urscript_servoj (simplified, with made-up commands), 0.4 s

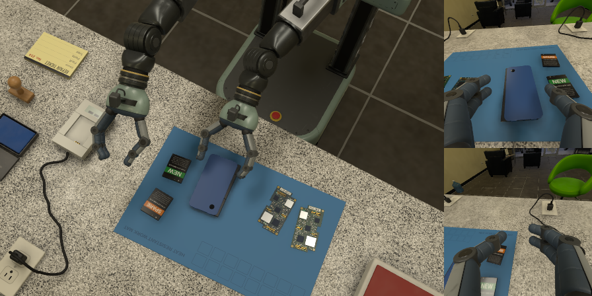R joints -3 92 229 18 -34 71, 902 -83 166, 83 22 -51, 23 -97 -3, 36, tips 0 -27 146, 12 25 146, -12 26 146. L joints -11 81 102 -37 -27 125, 766 96 64, 86 11 -50, 5 -99 -12, 90, tips 0 54 146, 12 -53 147, -12 -53 147. Torso joints 670. Camera 1165 290 1117, -37 -18 -91, -50 87 3
right: servoj([-0.0521, 1.6016, 0.229, 0.3174, -0.5941, 1.2388])
right: rq_move(183)
right: set_thumb([0.000, -0.027, 0.146])
right: set_index([0.012, 0.025, 0.146])
right: set_middle([-0.012, 0.026, 0.146])
left: servoj([-0.1958, 1.4110, 0.102, -0.6461, -0.4712, 2.1839])
left: rq_move(74)
left: set_thumb([0.000, 0.054, 0.146])
left: set_index([0.012, -0.053, 0.147])
left: set_middle([-0.012, -0.053, 0.147])
set_torso([0.670])

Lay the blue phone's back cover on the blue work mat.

right: rq_move(182)
right: set_thumb([0.000, -0.028, 0.146])
left: servoj([-0.1947, 1.3833, 0.106, -0.6637, -0.4403, 2.1980])
left: rq_move(73)
left: set_index([0.012, -0.053, 0.146])
